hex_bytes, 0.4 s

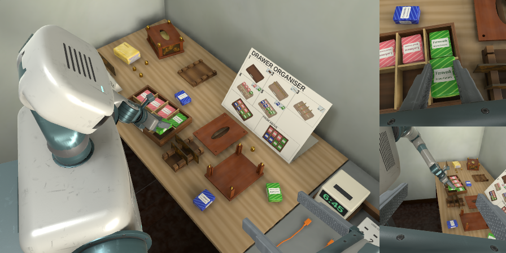R 172 624 291, -49 34 80, 87 14 48, 128. L -108 1124 928, 44 78 44, 71 -1 -70, 39. Base. Camera 1205, 0 78 63, 100 0 0

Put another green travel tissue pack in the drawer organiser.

8008008008008008000007F67F97FF800800800B26800800800
